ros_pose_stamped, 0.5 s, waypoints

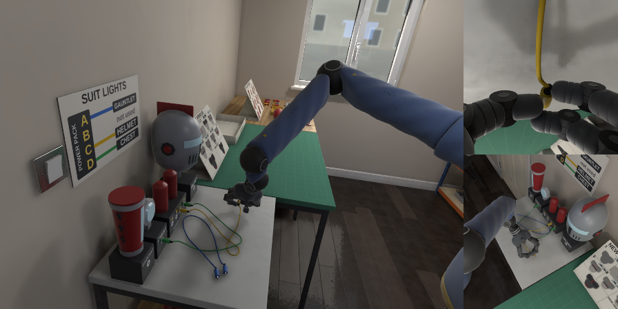R 769 -467 40, 30 -55 -78, 95 23 21, 0, tips 0 -9 158, 15 19 162, -15 1 157. Base. Camera 564 514 707, 23 -88 -41, -95 -29 8
pose: {position: {x: 0.7694, y: -0.4671, z: 0.0399}, orientation: {x: 0.610, y: 0.718, z: -0.120, w: 0.313}}
gripper: {position: 0.0000}
thumb: {thumb_x: 0.0000, thumb_y: -0.0093, thumb_z: 0.1580}
index: {index_x: 0.0152, index_y: 0.0189, index_z: 0.1617}
middle: {middle_x: -0.0152, middle_y: 0.0010, middle_z: 0.1572}
base: {forward: 0.0000, left: 0.0000, turn_left: 0.000}

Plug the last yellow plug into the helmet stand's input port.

pose: {position: {x: 0.7745, y: -0.4670, z: 0.0453}, orientation: {x: 0.593, y: 0.732, z: -0.117, w: 0.315}}
thumb: {thumb_x: 0.0000, thumb_y: -0.0022, thumb_z: 0.1529}
index: {index_x: 0.0152, index_y: 0.0071, index_z: 0.1556}
middle: {middle_x: -0.0152, middle_y: -0.0015, middle_z: 0.1557}
base: {forward: 0.0002, left: 0.0000, turn_left: 0.000}
